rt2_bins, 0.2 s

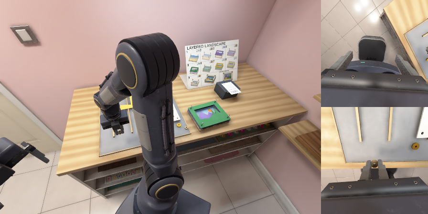R 341 -318 112, 0 1 -100, -71 -70 -1, 16. L 377 -12 291, 0 0 -100, 0 -100 0, 110. Base. Head -64 48. Camera 6 -72 691, 29 -61 -74, -90 -43 0

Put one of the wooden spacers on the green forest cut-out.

0 107 99 129 128 126 124 255 128 128 128 128 128 128 0 128 128 128 128 128
